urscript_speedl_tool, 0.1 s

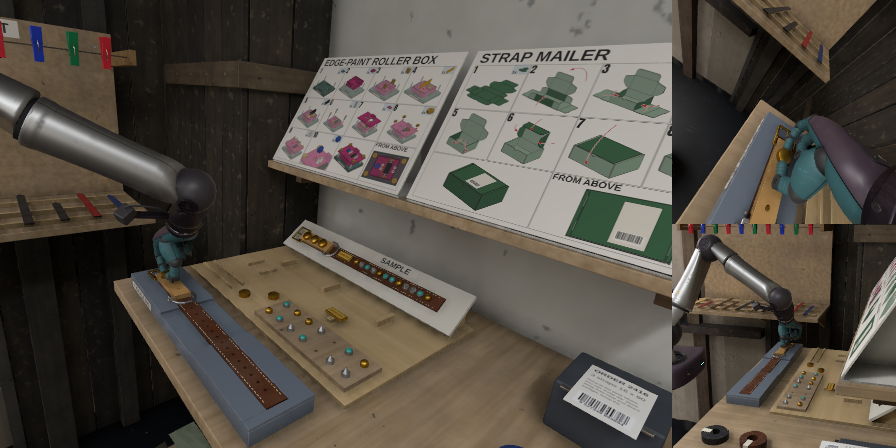R -314 368 720, 0 100 -1, -62 0 78, 8, tips 17 30 106, 19 63 107, 7 43 66, -9 40 58, -21 40 53. Base. Camera 402, 2 30 95, 100 -8 0

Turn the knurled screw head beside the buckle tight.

speedl(in_tool([-0.003, -0.004, -0.001, -0.02, 0.01, 0.42]), a=5)
rq_move(255)
set_thumb([-0.009, -0.049, 0.020])
set_index([-0.010, 0.041, 0.020])
set_middle([0.000, 0.001, 0.025])
set_ring([-0.002, -0.008, 0.013])
set_little([-0.002, -0.015, 0.009])
set_base([0.000, 0.000, 0.00])
